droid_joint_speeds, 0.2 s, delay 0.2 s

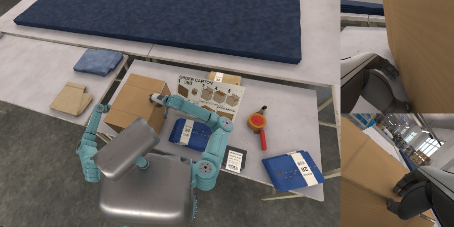R joints 78 25 -60 111 54 -61 22, 531 42 969, 20 29 -94, 53 77 35, 22, tips 22 39 120, 22 76 125, 4 77 125. L joints 46 44 -26 67 99 -61 -7, 590 290 781, -17 -70 -69, -98 19 4, 61, tips 12 -9 124, 19 -86 125, 5 -85 125. Torso joints 209. Base. Camera -28 -185 1850, 48 13 -87, 7 -99 -11

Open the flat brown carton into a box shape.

[-0.02, -0.43, -0.14, -0.45, -0.25, 0.12, 0.00, 0.64, -0.012, -0.035, 0.002, 0.000, 0.000, 0.000, 0.005, -0.001, 0.002, 0.01, -0.11, 0.09, -0.27, 0.21, -0.16, -0.09, 0.36, 0.000, 0.000, 0.000, 0.000, 0.000, 0.000, 0.000, 0.000, 0.000, 0.001, 0.000, 0.000, 0.00]
